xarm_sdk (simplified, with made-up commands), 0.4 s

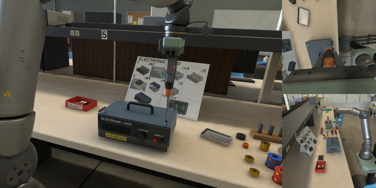R 386 -283 267, 0 0 -100, -100 3 0, 31. Base. Camera -194 -362 388, 91 28 -30, 31 -95 6
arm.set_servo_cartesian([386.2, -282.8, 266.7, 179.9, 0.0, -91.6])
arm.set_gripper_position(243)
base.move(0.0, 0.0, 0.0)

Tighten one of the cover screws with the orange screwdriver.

arm.set_servo_cartesian([386.2, -284.0, 264.6, 180.5, -0.1, -146.9])
arm.set_gripper_position(169)
base.move(-0.1, 0.0, 0.0)
